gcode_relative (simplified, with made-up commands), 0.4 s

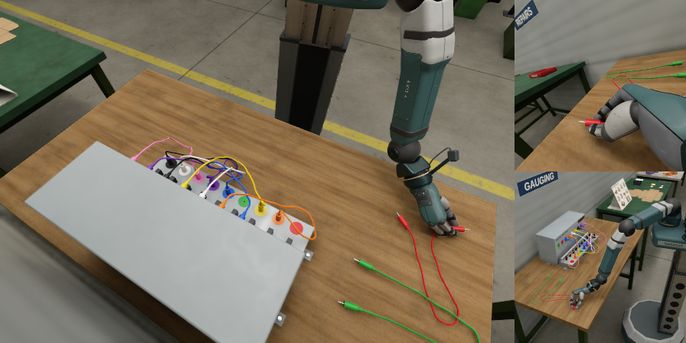R 541 524 832, 5 83 -56, 100 -6 0, 2, tips 16 34 124, 16 58 126, 7 44 70. Camera 929 135 1447, -51 -20 -83, -35 94 -1

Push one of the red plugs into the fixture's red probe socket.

G91 G1 X-4.5 Y-27.5 Z13.4 A-0.1 B0.0 C-1.3 S0.2
M100 (thumb) 0.8 1.7 -0.5
M100 (index) 0.7 -4.0 -1.7
M100 (middle) 0.0 0.1 -3.6
